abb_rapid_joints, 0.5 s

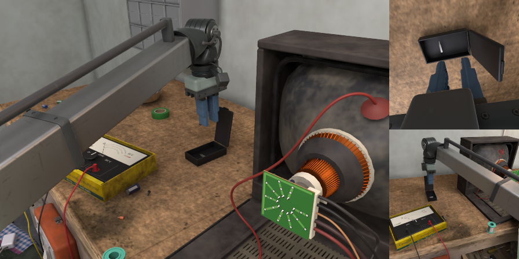R joints 66 99 315 315 -2 -95 -67, 497 -1038 110, 0 -7 -100, 0 -100 7, 22. Camera -160 -525 479, 73 -52 -43, -59 -80 -4
MoveAbsJ [66.4,99.0,315.3,315.3,-1.6,-95.5,-66.7], vmax, fine, tool0;
g_MoveTo 22.1;

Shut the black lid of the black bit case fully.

MoveAbsJ [67.0,100.5,333.0,333.0,-4.3,-90.4,-67.5], vmax, fine, tool0;
